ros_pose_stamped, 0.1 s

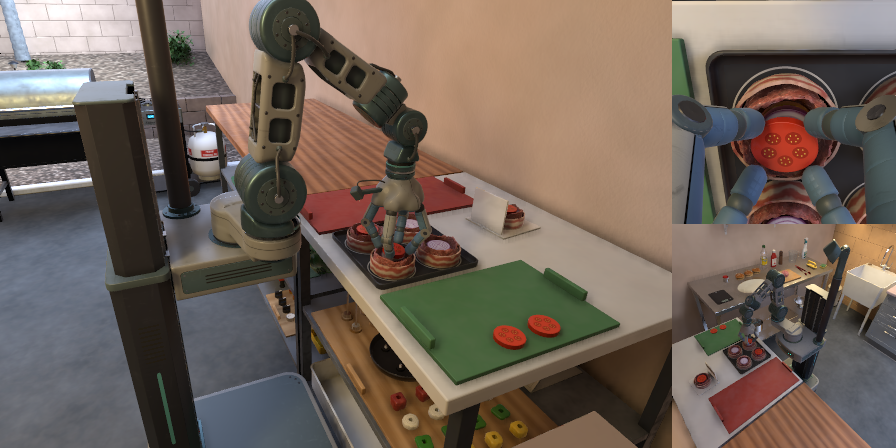R 353 -171 65, 0 0 -100, 70 71 0, 49, tips 0 -33 156, 34 0 157, 0 34 157, -33 0 157. Base. Camera -99 -903 527, 35 83 -44, 92 -39 1
pose: {position: {x: 0.3526, y: -0.1707, z: 0.0646}, orientation: {x: -0.381, y: -0.925, z: 0.002, w: 0.001}}
gripper: {position: 0.0485}
thumb: {thumb_x: 0.0000, thumb_y: -0.0332, thumb_z: 0.1563}
index: {index_x: 0.0338, index_y: 0.0000, index_z: 0.1567}
middle: {middle_x: 0.0000, middle_y: 0.0343, middle_z: 0.1568}
ring: {ring_x: -0.0334, ring_y: 0.0000, ring_z: 0.1566}
base: {forward: 0.0000, left: 0.0000, turn_left: 0.000}

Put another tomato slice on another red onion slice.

pose: {position: {x: 0.3525, y: -0.1714, z: 0.0694}, orientation: {x: -0.381, y: -0.925, z: 0.002, w: 0.001}}
gripper: {position: 0.0701}
thumb: {thumb_x: 0.0000, thumb_y: -0.0448, thumb_z: 0.1568}
index: {index_x: 0.0452, index_y: 0.0000, index_z: 0.1567}
middle: {middle_x: 0.0000, middle_y: 0.0458, middle_z: 0.1569}
ring: {ring_x: -0.0450, ring_y: 0.0000, ring_z: 0.1571}
